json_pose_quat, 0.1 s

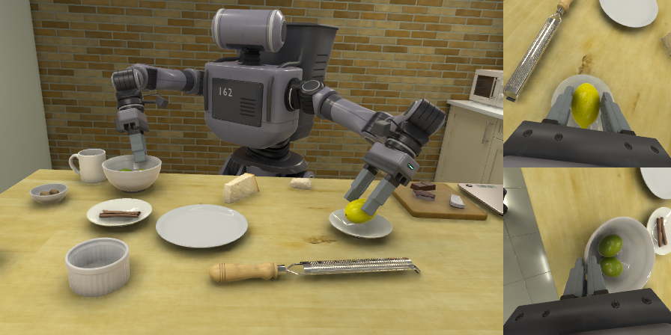R 594 30 62, 15 40 -90, 77 52 36, 9. L 503 590 68, 48 -34 -81, -57 -82 0, 47. Camera 1197 787 362, -79 -53 -32, -57 82 5
{"right": {"position": [0.594, 0.030, 0.062], "rotation": [0.022, -0.436, -0.873, -0.219], "gripper": 0.009}, "left": {"position": [0.503, 0.590, 0.068], "rotation": [0.092, 0.907, -0.286, 0.295], "gripper": 0.047}}

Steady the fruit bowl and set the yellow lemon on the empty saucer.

{"right": {"position": [0.595, 0.030, 0.062], "rotation": [0.021, -0.436, -0.872, -0.222], "gripper": 0.008}, "left": {"position": [0.503, 0.592, 0.054], "rotation": [0.092, 0.907, -0.286, 0.296], "gripper": 0.045}}
